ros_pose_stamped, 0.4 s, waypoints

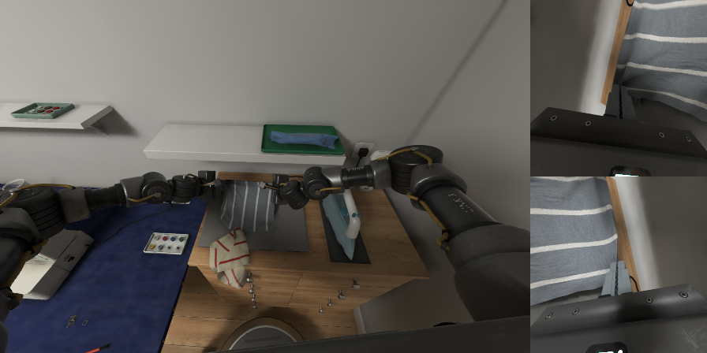R 634 -75 961, 75 27 -60, 65 -12 75, 2. L 665 129 962, 64 -48 -60, -65 8 -76, 2. Base. Head -5 45. Camera 132 -7 1524, 70 -6 -71, -9 -100 0
right_pose: {position: {x: 0.6344, y: -0.0750, z: 0.9607}, orientation: {x: 0.631, y: 0.635, z: 0.403, w: 0.193}}
right_gripper: {position: 0.0017}
left_pose: {position: {x: 0.6653, y: 0.1293, z: 0.9622}, orientation: {x: -0.528, y: 0.722, z: -0.427, w: 0.131}}
left_gripper: {position: 0.0018}
base: {forward: 0.0000, left: 0.0000, turn_left: 0.000}
head: {pan: -0.087, tilt: 0.787}

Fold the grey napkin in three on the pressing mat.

right_pose: {position: {x: 0.6384, y: -0.0754, z: 0.9600}, orientation: {x: 0.626, y: 0.635, z: 0.407, w: 0.197}}
right_gripper: {position: 0.0028}
left_pose: {position: {x: 0.6687, y: 0.1290, z: 0.9611}, orientation: {x: -0.524, y: 0.723, z: -0.430, w: 0.135}}
left_gripper: {position: 0.0029}
base: {forward: 0.0001, left: 0.0000, turn_left: 0.000}
